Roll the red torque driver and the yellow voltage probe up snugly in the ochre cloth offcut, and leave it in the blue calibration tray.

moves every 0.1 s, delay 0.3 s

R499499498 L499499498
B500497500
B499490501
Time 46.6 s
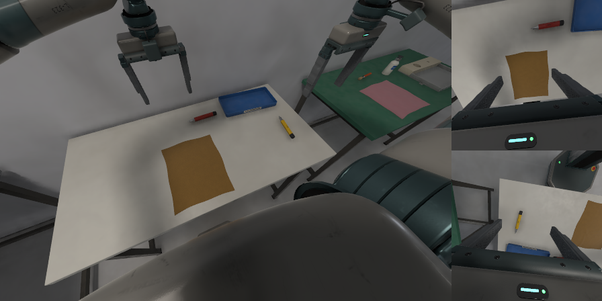C556 R579580366500600500409500460128e644539318 L452581360500600500591500541128e387528306 E476557

R501499499 L501499499 B498480503
B498470504
B498462505
B497455506
B496448507
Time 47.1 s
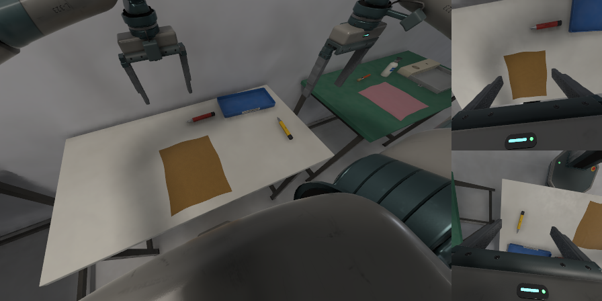C556 R580579366500600500409500460128e643540318 L453581360500600500591500540128e387528306 E476557

B496444507
B496441508
B496440508
B496441508
B496444507
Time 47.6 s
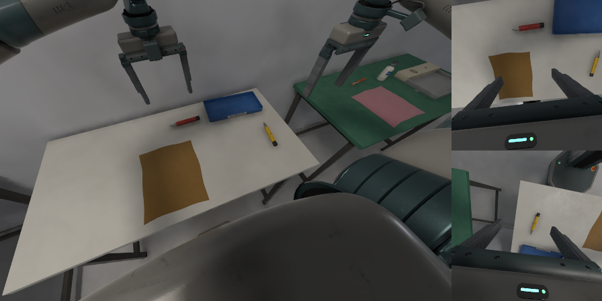C556 R579580366500600500409500460128e644540318 L452581360500600500591500540128e388528306 E476557

B497447507
B497452506
B497460505
B497468504
B498477503
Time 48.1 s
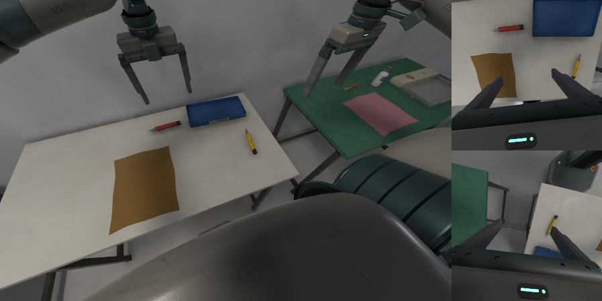C556 R579580366500600500409500460128e643539318 L452581360500600500591500541128e387528305 E476557

B499487502
hold
hold
hold
hold
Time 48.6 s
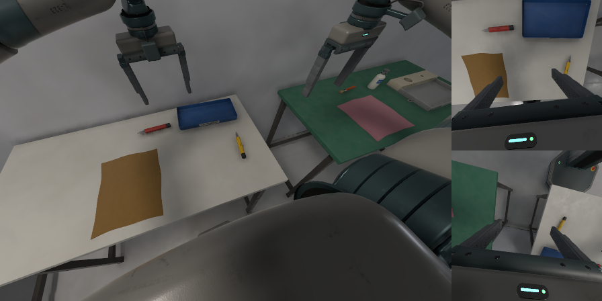C556 R578580366500600500409500459128e643539318 L451581359500600500591500541128e386528305 E476557

hold
hold
hold
hold
hold
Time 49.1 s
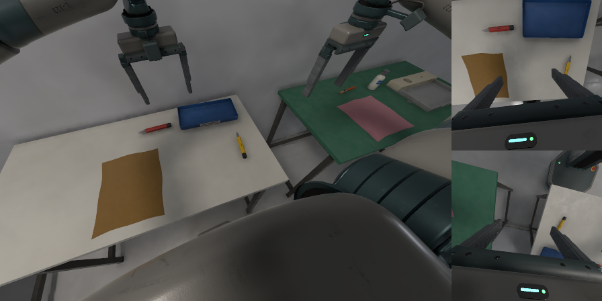C556 R579580366500600500409500460128e643539318 L452581360500600500591500540128e387528306 E476557

E513498
E540494
E574488
E605483
E625480
